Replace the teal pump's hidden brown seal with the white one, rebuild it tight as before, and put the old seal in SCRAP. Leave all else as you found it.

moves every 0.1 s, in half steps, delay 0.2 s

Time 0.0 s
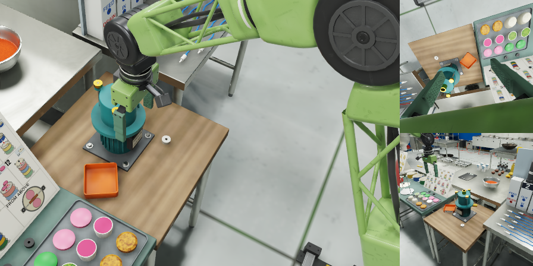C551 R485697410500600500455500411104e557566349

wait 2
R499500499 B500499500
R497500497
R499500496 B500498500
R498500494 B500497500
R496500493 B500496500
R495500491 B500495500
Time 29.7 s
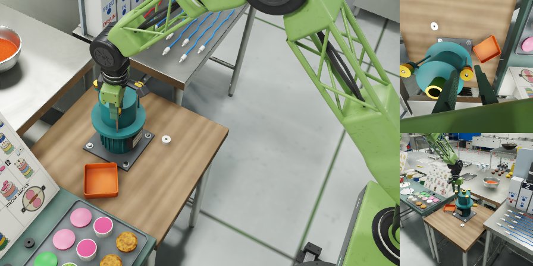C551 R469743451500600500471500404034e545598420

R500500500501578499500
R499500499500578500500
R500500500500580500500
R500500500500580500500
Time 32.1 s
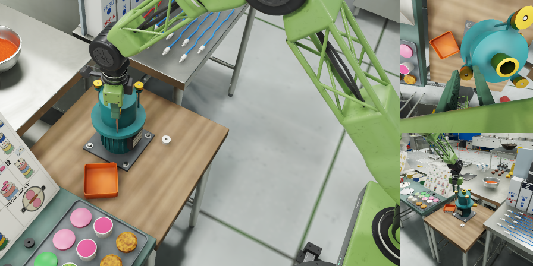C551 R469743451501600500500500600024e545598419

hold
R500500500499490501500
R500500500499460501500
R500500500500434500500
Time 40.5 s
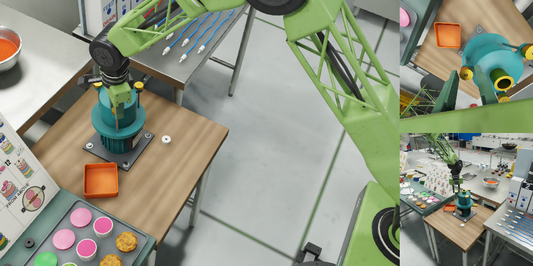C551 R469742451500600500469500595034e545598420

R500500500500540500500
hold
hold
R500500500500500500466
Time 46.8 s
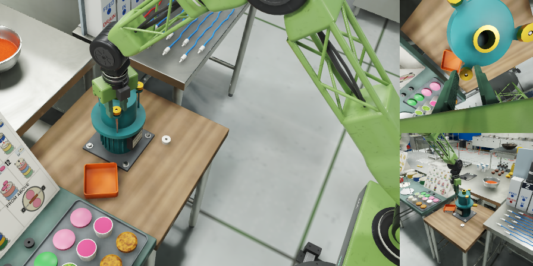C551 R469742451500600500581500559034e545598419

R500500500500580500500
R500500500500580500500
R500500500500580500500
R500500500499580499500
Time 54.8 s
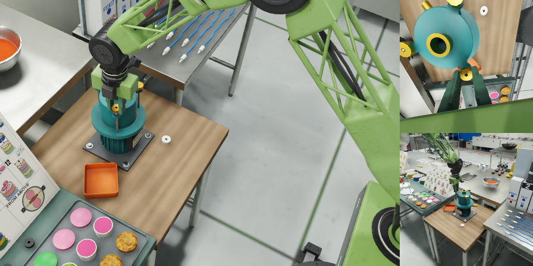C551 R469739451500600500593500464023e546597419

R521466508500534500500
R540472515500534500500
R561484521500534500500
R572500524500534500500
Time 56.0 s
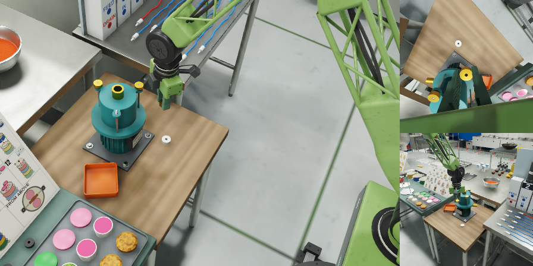C551 R504746464500600500540500408023e561588430

R544570517501536499500
R539574514500536500500
R533576510500534500500
R528578510500534500500
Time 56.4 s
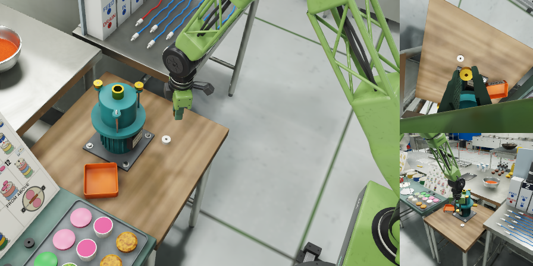C551 R514762467500600500514500401023e558596439

R524578508500534500500
R518582505500534500500
R514582504500534500500
R510576505500534500500
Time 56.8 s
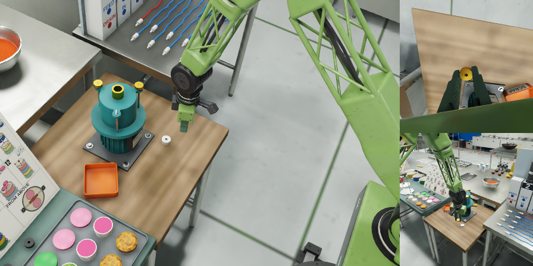C551 R519780469500600500488500401023e551607447

R505568503501536499500
R503554500501536499500
R501542499500534500500
R501528501501534501500
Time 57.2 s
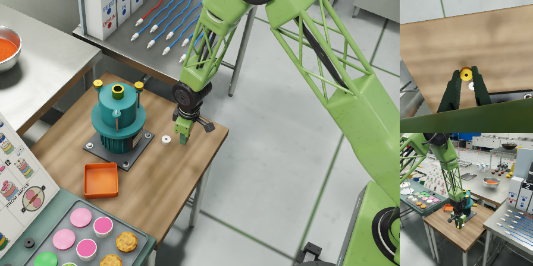C551 R521795469501600500461500408023e544619453

R500520503501532501500
R500514500500520500500
R500510500
hold
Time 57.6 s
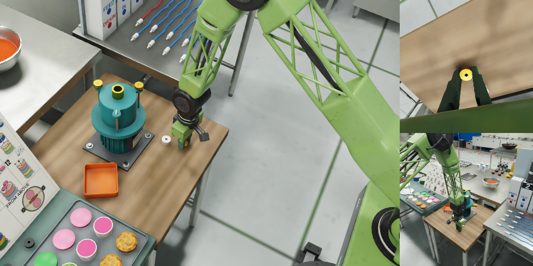C551 R521800470500600500442500418023e542624455

hold
R500502500500500500510
hold
hold
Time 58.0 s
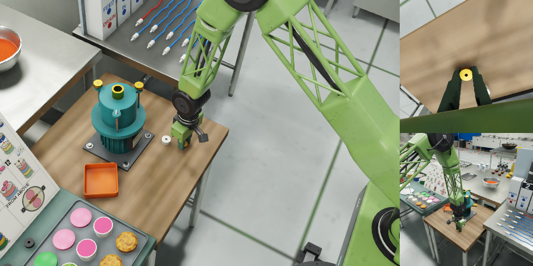C551 R521800470500600500442500419023e541624455

hold
R500488500500506500500
R500470500500518500500
R501452499500528500503
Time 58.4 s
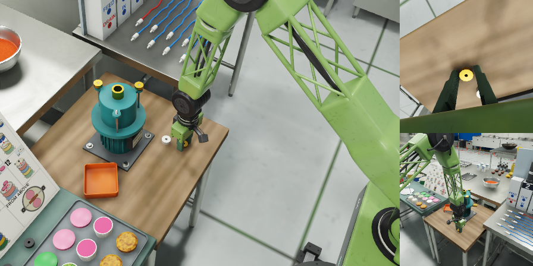C551 R521800470500600500440500420033e542624455

R499440499500532500500
R497432500500534500500
R496428501500536500500
R494430502500536500500
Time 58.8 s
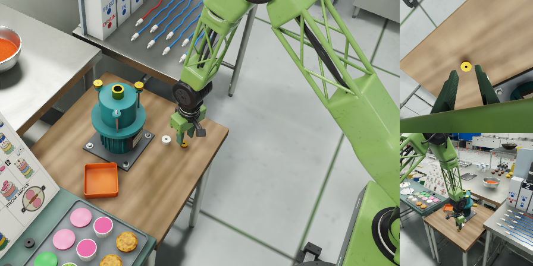C551 R521787470500600500423500436036e548613451

R491430502500536500500
R487430503500536500500
R484430503500536500500
R481432503500534500500
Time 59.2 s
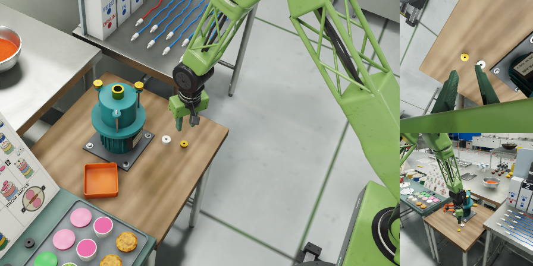C551 R519771470500600500409500460036e555601445

R479434503500534500500
R474436504500536500500
R471436504499536499500
R466438506500536500500
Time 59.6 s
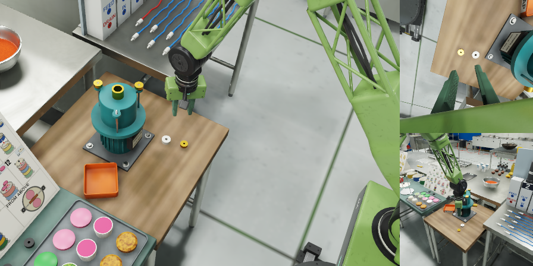C551 R514757471500600500401500486036e562593439

R461442508500536500500
R457446509500534500500
R451450511500534500500
R446456511500536500500
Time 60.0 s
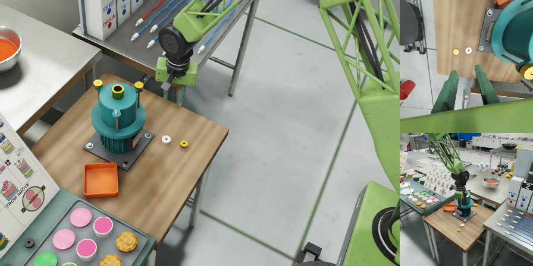C551 R506743473500600500401500513036e564588434

R441464512500536500500
R438472512500534500500
R440480513500534500500
R446492511501536501500
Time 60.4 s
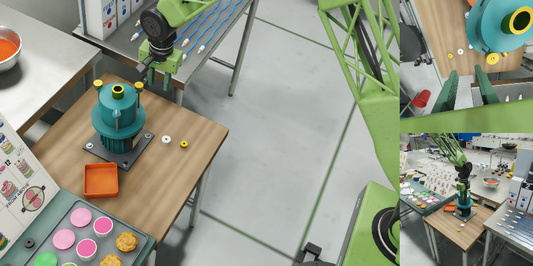C551 R493735475501600500408501539036e562589432

R455502510501536501500
R468506507500536500500
R480510504500536500500
R491512502500530500500
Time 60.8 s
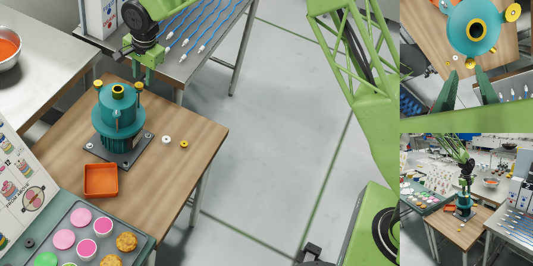C551 R483734477500600500423500563036e557594433

R497510500500520500500
R500508500501510501500
R500504500501504501500
hold
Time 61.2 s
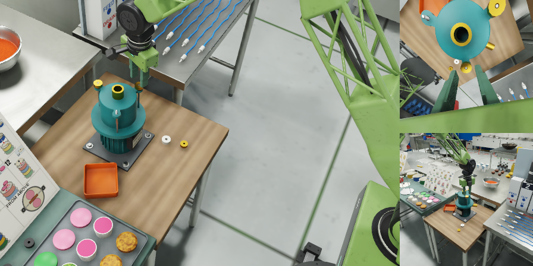C551 R482737478500600500434500575036e555595434

hold
hold
R501516499
R500534500
R500532500
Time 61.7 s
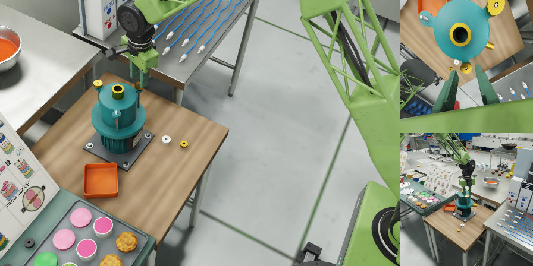C551 R482737478500600500435500576036e555596434

R500520500
hold
hold
R500500500500500500464
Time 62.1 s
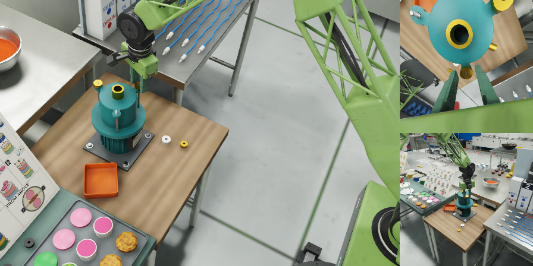C551 R482743478500600500434500576036e553598435

hold
hold
hold
hold
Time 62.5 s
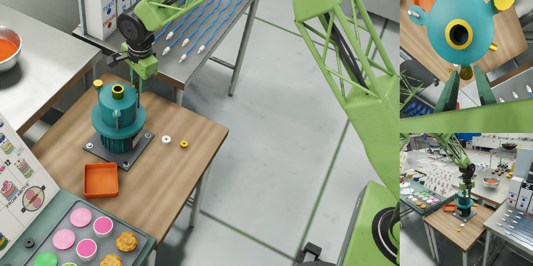C551 R482743478500600500434500576024e553598435

hold
hold
hold
R500500500500466500500
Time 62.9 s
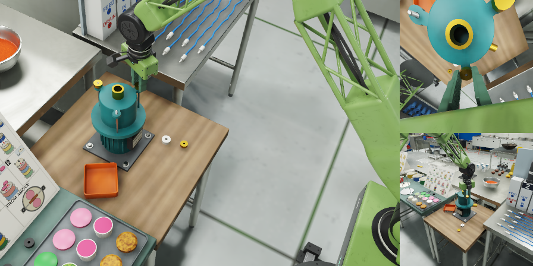C551 R482743478500600500434500576023e553598435

R500500500500432500500
R500500500500420500500
R500500500500418500500
R500500500500418500500
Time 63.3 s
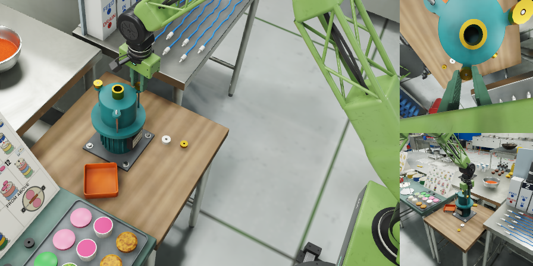C551 R482743478500600500410500543023e553598435

R500500500500420500500
R500500500499420499500
R500500500499418499500
R500500500499418501500
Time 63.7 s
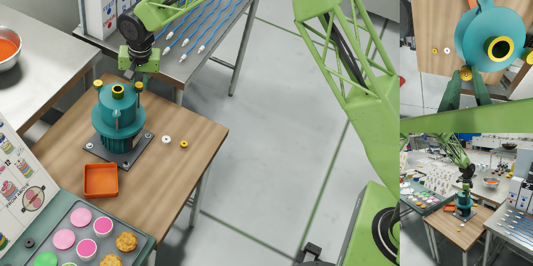C551 R482743478500600500401500483023e553598435

R500500500500420500500
R500500500500420500500
R500500500500420500500
R500500500500420500500
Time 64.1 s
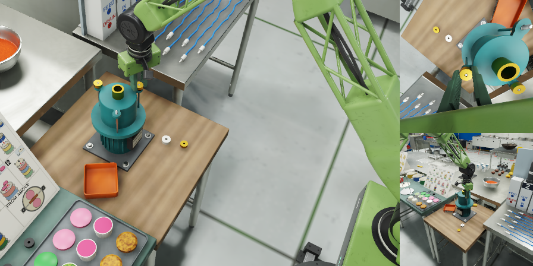C551 R482743478500600500430500429023e553598435

R500500500500420500500
R500500500500418500500
R500500500500418500500
R500500500499420499500
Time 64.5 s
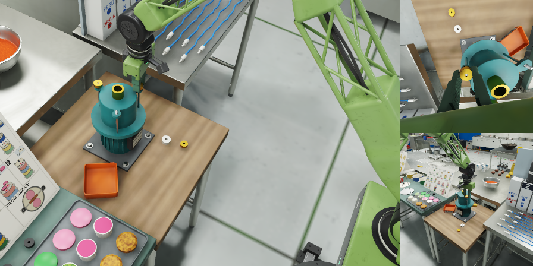C551 R482743477500600500484500401023e553598435

R500500500499420499500
R500500500499420501500
R501500501499420501500
R501500501500418500500
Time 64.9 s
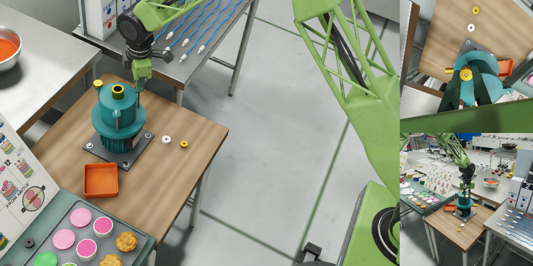C551 R482743477500600500544500410023e553598435

R500500500500418500500
R500500500500420500500
R501500501500420500500
R501500501500420500500
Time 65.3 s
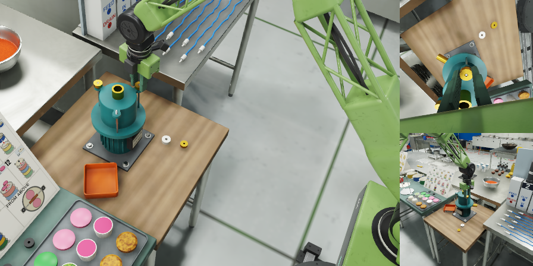C551 R482743477500600500588500452023e553598435

R501500501500420500500
R500500500500418500500
R500500500500418500500
R500500500500420500500
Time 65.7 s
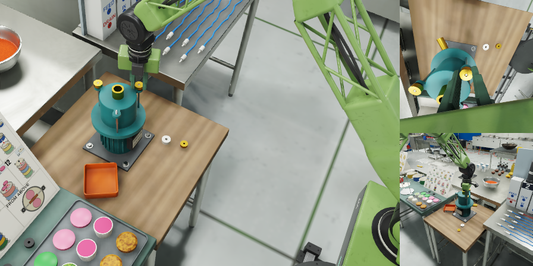C551 R482743477500600500599500512023e553598435

R501500501500426500500
R501500501500454500500
R500500500500484500500
hold
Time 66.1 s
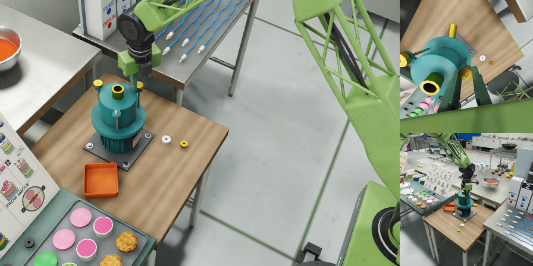C551 R482743477500600500581500559023e553598435

hold
R500500500499500499511
hold
hold
hold
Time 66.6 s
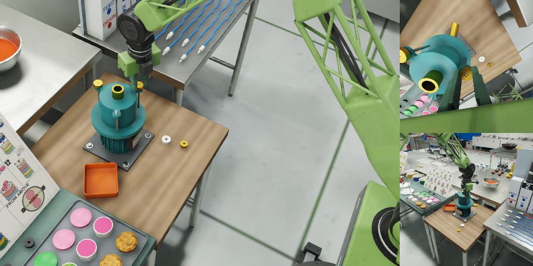C551 R482743477501600500580500560027e553598435

R500500500500508500500
R500500500500522500500
R500500500501542501500
R500500500500564500500
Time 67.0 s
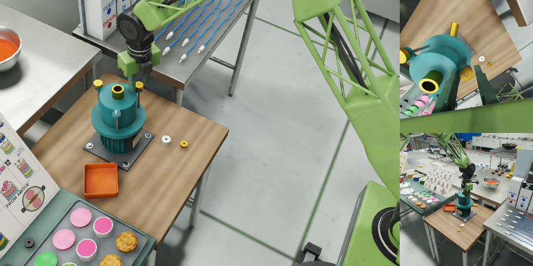C551 R482743477501600500583500556034e553598435

R500498500500576500500
R499500501500580500500
R500500500500580500500
R500500500500580500500
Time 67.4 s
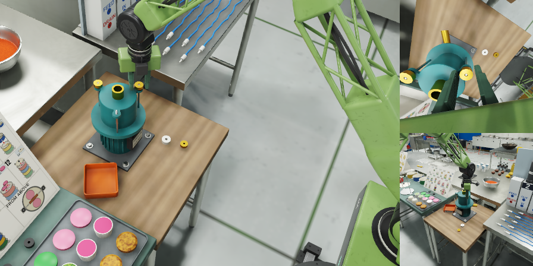C551 R482743477500600500600500510034e553598435

R500500500500580500500
R500500500500578500500
R500500500501578499500
R500500500501580499500
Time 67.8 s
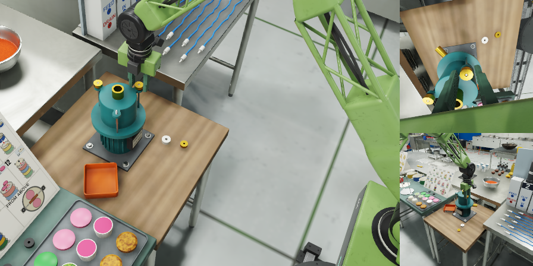C551 R482743477500600500587500451034e553598435

R500500500500580500500
R501500501500580500500
R500500500500580500500
R499500499500580500500
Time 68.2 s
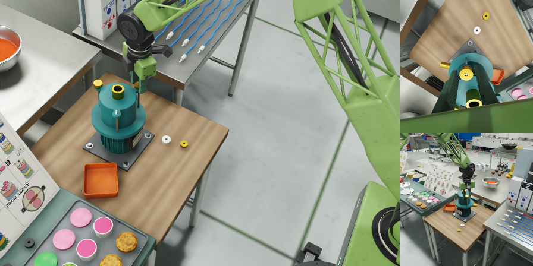C551 R482743478500600500543500410034e553598435

R500500500500580500500
R500500500500580500500
R500500500500578500500
R500500500500578500500
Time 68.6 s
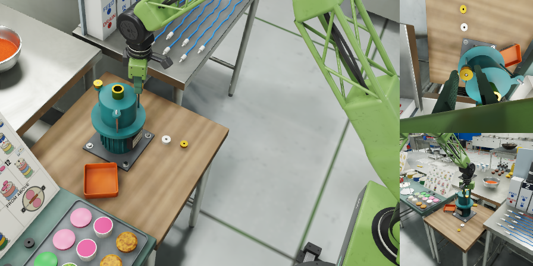C551 R482743477500600500483500401034e553598435

R500500500500580500500
R500500500500580500500
R500500500500580500500
R500500500500580500500
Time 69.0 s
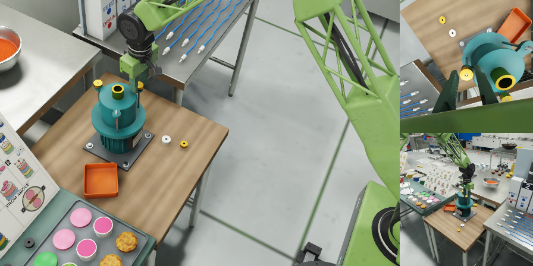C551 R482743477500600500430500429034e553598435

R500500500500580500500
R500500500500580500500
R500500500500580500500
R500500500500578500500
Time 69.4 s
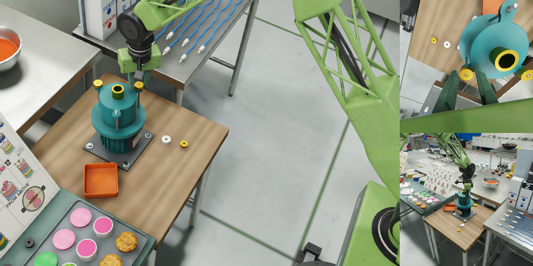C551 R482743477500600500402500482034e553598435

R500500500500578500500
R500500500500580500500
R500500500500580500500
R500500500500580500500
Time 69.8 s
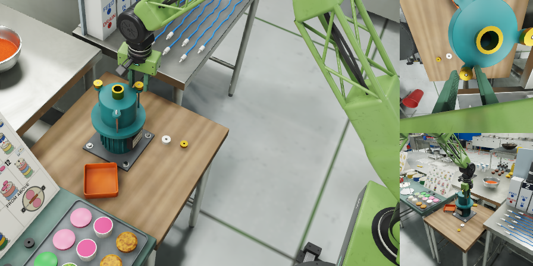C551 R482743477500600500409500541034e553598435

R500500500500580500500
R500500500500580500500
R500500500500580500500
R500500500500578500500
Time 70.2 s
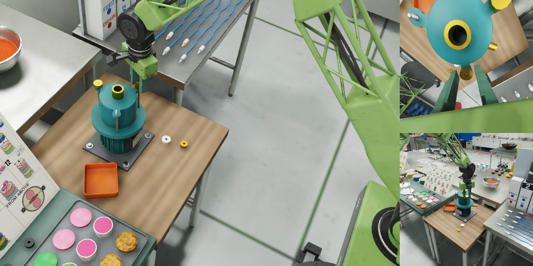C551 R482743477500600500449500586034e553598435

R500500500501578499500
R500500500500564497500
R500500500500534500500
hold
